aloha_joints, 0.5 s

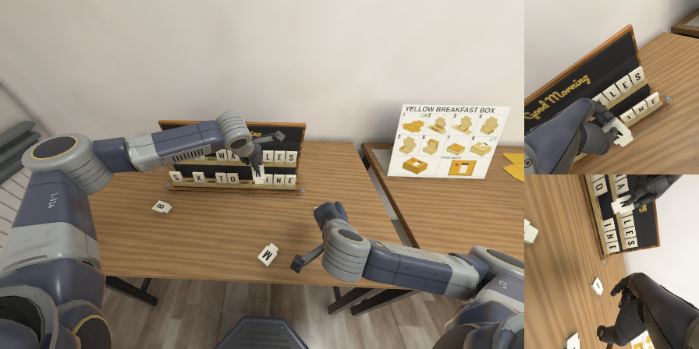R joints 51 60 -107 134 6 -104 42, 392 -191 916, 22 -52 -82, 94 34 3, 39, tips 15 10 124, 15 84 126, 6 44 74, -10 40 66, -22 39 59. L joints 25 91 -91 86 67 -69 66, 564 41 963, -12 -12 -99, -99 4 11, 3, tips 18 -51 119, 22 -69 125, 5 -69 125, -10 -40 67, -21 -39 59. Torso joints 556. Base. Camera 114 3 1418, 69 3 -72, 4 -100 0
[0.444, 1.592, -1.583, 1.503, 1.168, -1.200, 1.150, 0.04, 0.018, -0.051, 0.119, 0.022, -0.069, 0.125, 0.005, -0.069, 0.125, -0.010, -0.040, 0.067, -0.021, -0.039, 0.059, 0.894, 1.049, -1.866, 2.338, 0.102, -1.819, 0.738, 0.40, 0.015, 0.010, 0.124, 0.015, 0.084, 0.126, 0.006, 0.044, 0.074, -0.010, 0.040, 0.066, -0.022, 0.039, 0.059, 0.556, 0.000, 0.000, 0.000]

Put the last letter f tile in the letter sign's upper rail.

[0.450, 1.556, -1.776, 1.733, 0.523, -1.205, 1.556, 0.00, 0.019, -0.067, 0.109, 0.021, -0.056, 0.122, 0.004, -0.062, 0.123, -0.010, -0.041, 0.066, -0.021, -0.039, 0.059, 1.213, 0.903, -1.912, 2.253, 0.070, -1.882, 0.998, 0.41, 0.015, 0.010, 0.124, 0.015, 0.084, 0.126, 0.006, 0.044, 0.074, -0.010, 0.040, 0.066, -0.021, 0.039, 0.059, 0.556, 0.000, 0.000, 0.000]
